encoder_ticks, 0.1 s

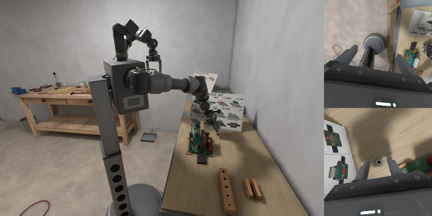R joints 80 0 -126 52 -67 -17 23, 658 -206 66, 32 -42 -85, -80 -60 0, 50. L joints 149 41 -111 133 -73 44 -145, 359 261 488, 1 0 -100, 57 -82 0, 110. Torso joints 887. Base. Camera -157 -1001 691, 38 85 -37, 90 -43 -5
2961,2042,616,2645,1281,1856,2314,50,3741,2511,781,3564,1213,2549,403,110,887,0,0,2048

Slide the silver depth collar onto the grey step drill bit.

2956,2046,627,2644,1279,1844,2309,50,3741,2511,780,3565,1213,2549,403,110,887,0,0,2048
